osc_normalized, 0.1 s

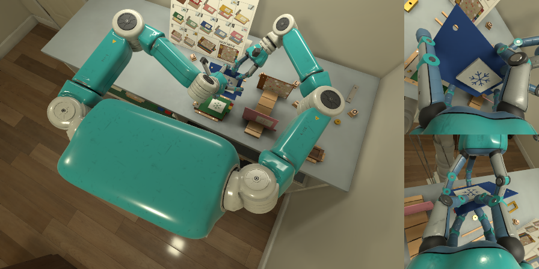R 450 -104 205, -61 51 -61, 78 55 -30, 19, tips 0 -17 123, 16 0 123, 0 16 123, -16 0 123. L 421 -58 175, 69 -9 -72, 71 -8 70, 101, tips 0 57 123, 84 0 118, 0 -57 123, -81 0 119. Base. Camera -28 -199 845, 29 19 -94, 38 -92 -6

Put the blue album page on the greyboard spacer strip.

[0.000, 0.000, 0.000, 0.000, 0.000, 0.000, 0.63, 0.000, 0.000, 0.000, 0.000, 0.000, 0.000, 0.000, 0.000, 0.000, 0.000, 0.000, 0.000, 0.000, 0.000, 0.000, 0.000, 0.000, 0.000, -0.37, 0.000, 0.000, 0.000, 0.000, 0.000, 0.000, 0.000, 0.000, 0.000, 0.000, 0.000, 0.000, 0.000, 0.000, 0.000]
